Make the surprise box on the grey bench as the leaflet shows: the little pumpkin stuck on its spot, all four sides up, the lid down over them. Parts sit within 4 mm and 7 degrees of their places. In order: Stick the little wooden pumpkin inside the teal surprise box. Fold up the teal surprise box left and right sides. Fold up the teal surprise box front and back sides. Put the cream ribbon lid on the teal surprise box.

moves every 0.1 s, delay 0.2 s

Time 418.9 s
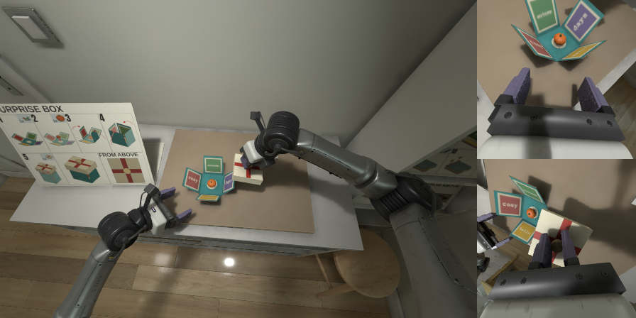C559 R500628327457590504583537541020e592609288 L455650298564553556565500424083e392648201 E496560

R476513514496500506500
R489516507
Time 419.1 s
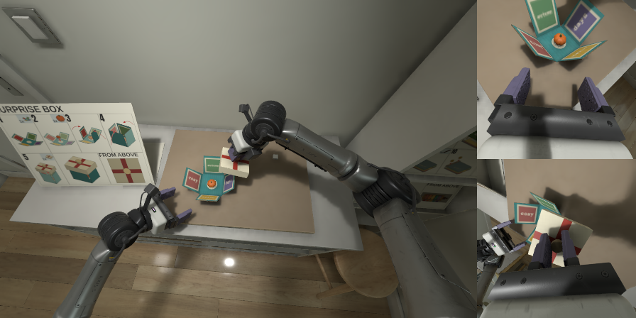C559 R493630331452588499580544539020e584610290 L455650298564553556565500424083e392648201 E496560

R498512503
hold
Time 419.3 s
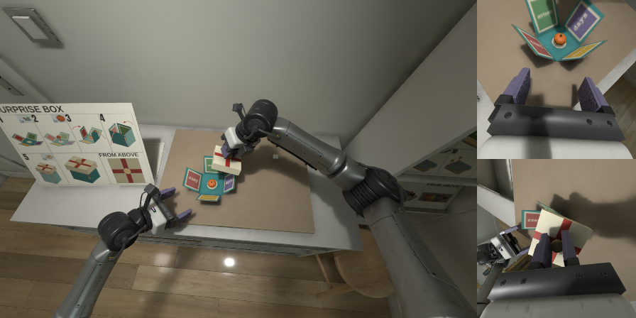C559 R491633332451587499580545539020e581611290 L455650298564553556565500424083e392648201 E496560

hold
R500500500
